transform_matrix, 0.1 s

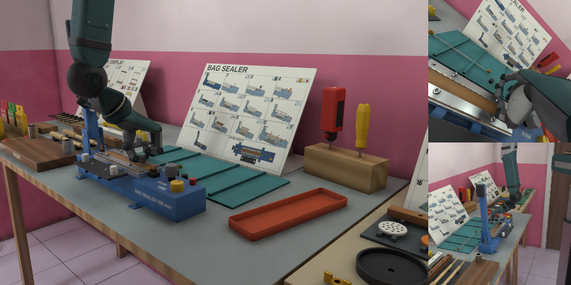R 325 -346 869, 6 -1 -100, 52 -85 4, 0, tips 10 37 106, 26 53 107, 6 44 70. Base. Camera -499 -459 1138, 96 -5 -26, -6 -100 -1
matrix: 0.852 0.519 0.065 0.325 0.521 -0.854 -0.006 -0.346 0.052 0.039 -0.998 0.869; gripper: 0.000; thumb: 0.010 0.037 0.106; index: 0.026 0.053 0.107; middle: 0.006 0.044 0.070
base: 0.000 0.000 0.000

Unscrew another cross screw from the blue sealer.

matrix: 0.852 0.520 0.065 0.325 0.521 -0.853 -0.005 -0.346 0.053 0.038 -0.998 0.868; gripper: 0.001; thumb: 0.011 0.034 0.106; index: 0.025 0.058 0.108
